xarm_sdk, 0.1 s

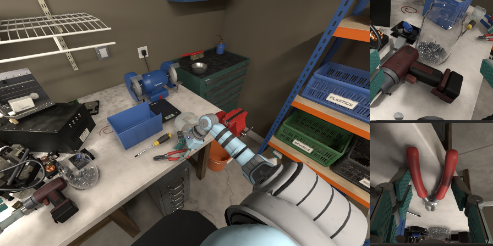R 427 -309 26, 31 40 -86, -88 47 -9, 54. L 535 246 133, 43 -85 -29, -81 -51 30, 120. Camera 84 -53 629, 56 -46 -69, -64 -77 0
right.set_servo_cartesian([427.3, -309.3, 26.0, -174.0, 29.9, -115.2])
right.set_gripper_position(380)
left.set_servo_cartesian([535.2, 246.0, 133.3, 133.9, -65.2, -14.4])
left.set_gripper_position(850)

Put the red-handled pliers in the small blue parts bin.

right.set_servo_cartesian([433.7, -307.3, 45.8, -172.4, 29.3, -113.4])
right.set_gripper_position(268)
left.set_servo_cartesian([535.1, 246.2, 133.4, 133.8, -65.2, -14.3])
